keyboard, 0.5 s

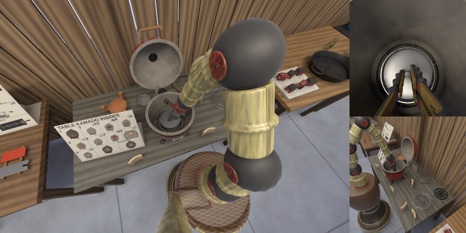R -25 795 389, -28 95 15, 45 0 89, 15. Base. Camera 932, 0 89 45, 100 0 0

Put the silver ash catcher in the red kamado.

> d2 f16 s2 x14
